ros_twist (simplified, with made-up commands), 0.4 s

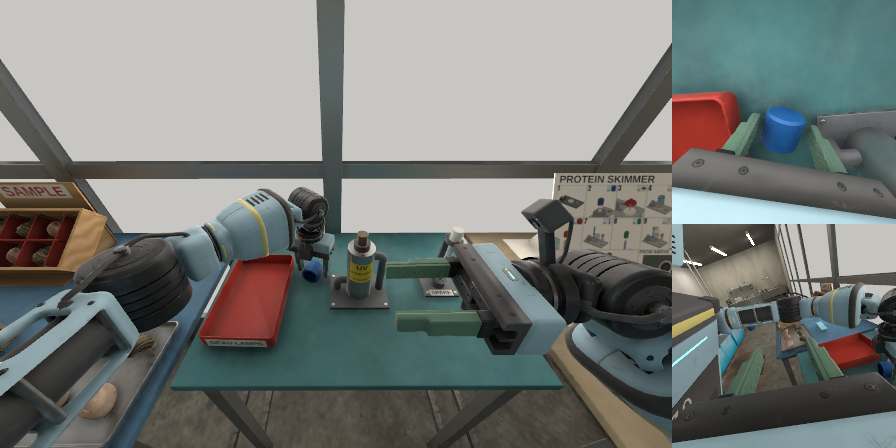R 368 -65 296, 2 100 -9, 100 -2 -8, 60. L 642 78 33, 1 0 -100, -28 -96 0, 66. Base. Head 2 36. Camera 210 2 504, 81 2 -59, 3 -100 0

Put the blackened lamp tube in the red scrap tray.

right_twist: {linear: {x: 0.000, y: 0.000, z: 0.000}, angular: {x: 0.00, y: 0.00, z: 0.00}}
right_gripper: {position: 0.060}
left_twist: {linear: {x: -0.001, y: 0.000, z: -0.034}, angular: {x: 0.02, y: -0.02, z: 0.00}}
left_gripper: {position: 0.066}
cmd_vel: {linear: {x: 0.000, y: 0.000}, angular: {z: 0.000}}
head: {pan: 0.00, tilt: 0.00}
